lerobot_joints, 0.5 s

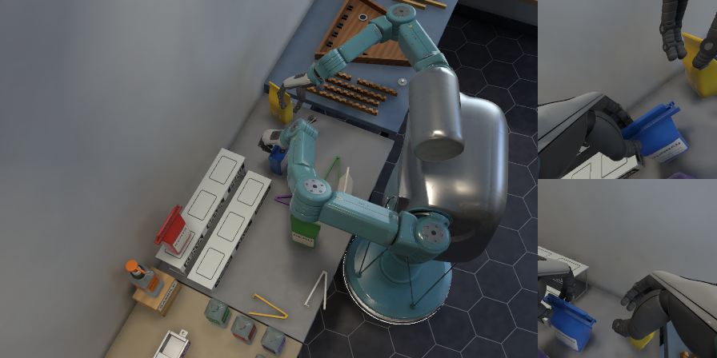R joints 73 68 -70 123 51 -59 86, 508 -230 211, 12 43 -89, 97 -26 0, 27, tips 16 25 124, 21 68 126, 4 68 126. L joints 107 -2 -114 84 62 -59 93, 529 -91 158, 0 -5 -100, -99 15 -1, 25, tips 15 -26 124, 21 -67 126, 4 -67 125. Torso joints 315. Base. Camera 275 738 1641, 15 -43 -89, -97 -21 -6
{"right_j1.pos": 73.2, "right_j2.pos": 67.6, "right_j3.pos": -70.0, "right_j4.pos": 123.4, "right_j5.pos": 51.4, "right_j6.pos": -59.3, "right_j7.pos": 85.7, "right_grip.pos": 29, "right_thumb_x.pos": 15.7, "right_thumb_y.pos": 25.4, "right_thumb_z.pos": 124.2, "right_index_x.pos": 20.9, "right_index_y.pos": 67.8, "right_index_z.pos": 125.6, "right_middle_x.pos": 4.3, "right_middle_y.pos": 67.8, "right_middle_z.pos": 125.5, "left_j1.pos": 106.6, "left_j2.pos": -2.2, "left_j3.pos": -114.2, "left_j4.pos": 83.8, "left_j5.pos": 61.9, "left_j6.pos": -59.1, "left_j7.pos": 92.9, "left_grip.pos": 26, "left_thumb_x.pos": 14.7, "left_thumb_y.pos": -26.5, "left_thumb_z.pos": 124.0, "left_index_x.pos": 21.1, "left_index_y.pos": -66.7, "left_index_z.pos": 125.6, "left_middle_x.pos": 3.7, "left_middle_y.pos": -66.5, "left_middle_z.pos": 125.0, "t1.pos": 315.3, "forward.pos": 0.0, "left.pos": 0.0, "turn_left.pos": 0.0}

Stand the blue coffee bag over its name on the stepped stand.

{"right_j1.pos": 73.1, "right_j2.pos": 70.9, "right_j3.pos": -69.6, "right_j4.pos": 122.3, "right_j5.pos": 54.3, "right_j6.pos": -56.4, "right_j7.pos": 82.1, "right_grip.pos": 29, "right_thumb_x.pos": 15.8, "right_thumb_y.pos": 24.8, "right_thumb_z.pos": 124.5, "right_index_x.pos": 20.8, "right_index_y.pos": 67.7, "right_index_z.pos": 125.5, "right_middle_x.pos": 4.3, "right_middle_y.pos": 68.0, "right_middle_z.pos": 125.6, "left_j1.pos": 102.7, "left_j2.pos": -4.9, "left_j3.pos": -109.3, "left_j4.pos": 79.5, "left_j5.pos": 60.9, "left_j6.pos": -61.3, "left_j7.pos": 81.8, "left_grip.pos": 26, "left_thumb_x.pos": 14.6, "left_thumb_y.pos": -26.3, "left_thumb_z.pos": 124.0, "left_index_x.pos": 21.2, "left_index_y.pos": -66.8, "left_index_z.pos": 125.2, "left_middle_x.pos": 3.7, "left_middle_y.pos": -66.7, "left_middle_z.pos": 125.0, "t1.pos": 314.2, "forward.pos": 0.0, "left.pos": 0.0, "turn_left.pos": 0.0}
